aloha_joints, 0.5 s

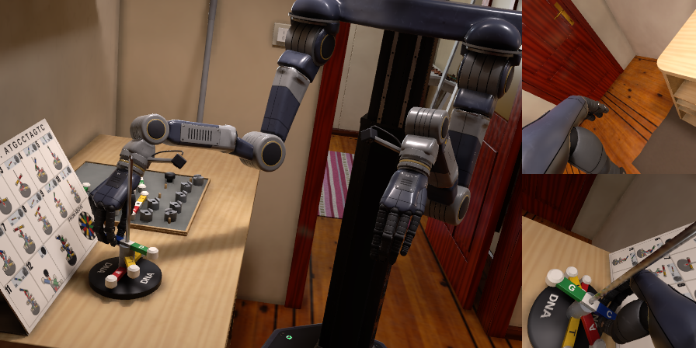R joints 14 34 21 67 9 -67 -33, 595 -397 842, 3 1 -100, 100 -5 3, 12, tips 14 33 124, 24 60 125, 5 60 125, -10 43 56, -22 42 51. L joints -9 18 -5 114 -7 -96 12, 472 126 951, 0 0 -100, -100 0 0, 96, tips 15 12 123, 21 -106 124, 4 -106 125, -13 -107 122, -28 -104 102. Torso joints 615. Base. Camera 1460 254 1417, -87 -35 -35, -41 90 12
[-0.163, 0.318, -0.093, 1.984, -0.128, -1.671, 0.207, 1.00, 0.015, 0.012, 0.123, 0.021, -0.106, 0.124, 0.004, -0.106, 0.125, -0.013, -0.107, 0.122, -0.028, -0.104, 0.102, 0.251, 0.601, 0.361, 1.172, 0.160, -1.162, -0.576, 0.13, 0.014, 0.033, 0.124, 0.024, 0.060, 0.125, 0.005, 0.060, 0.125, -0.010, 0.043, 0.056, -0.022, 0.042, 0.051, 0.615, 0.000, 0.000, 0.000]

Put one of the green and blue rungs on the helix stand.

[-0.163, 0.319, -0.093, 1.984, -0.128, -1.672, 0.206, 1.00, 0.015, 0.012, 0.123, 0.021, -0.106, 0.124, 0.004, -0.106, 0.125, -0.013, -0.107, 0.122, -0.028, -0.104, 0.102, 0.251, 0.599, 0.361, 1.172, 0.161, -1.162, -0.577, 0.30, 0.015, 0.025, 0.124, 0.023, 0.067, 0.125, 0.005, 0.068, 0.125, -0.010, 0.042, 0.060, -0.022, 0.041, 0.054, 0.615, 0.000, 0.000, 0.000]
